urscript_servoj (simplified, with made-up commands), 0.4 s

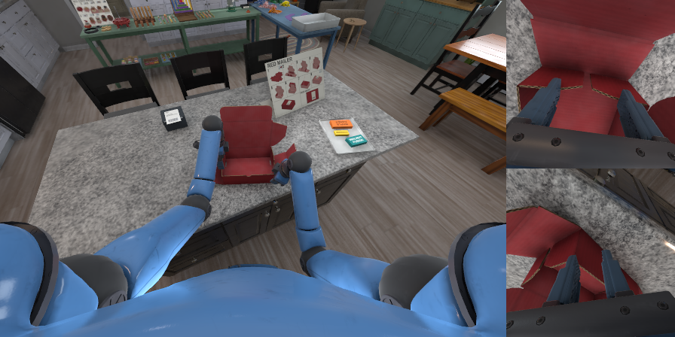R joints -10 8 119 10 -107 -50, 501 -101 1110, 31 23 -92, -87 45 -18, 32. L joints -6 33 81 0 -113 -81, 613 156 1099, 2 0 -100, 100 5 2, 78. Torso joints 843. Base. Head 0 55. Camera 97 -1 1758, 58 0 -82, 0 -100 0
right: servoj([-0.1784, 0.1393, 2.0807, 0.1779, -1.8647, -0.8660])
right: rq_move(169)
left: servoj([-0.1104, 0.5840, 1.4061, -0.0039, -1.9737, -1.4118])
left: rq_move(43)
set_torso([0.843])
set_base([0.000, 0.000, 0.0000])
set_head([0.0015, 0.9609])

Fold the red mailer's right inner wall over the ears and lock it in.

right: servoj([0.1610, 0.1369, 2.0159, 0.4633, -1.8669, -0.6823])
left: servoj([-0.1097, 0.5892, 1.3557, 0.0001, -1.9485, -1.4137])
left: rq_move(41)
set_base([0.000, 0.000, 0.0002])
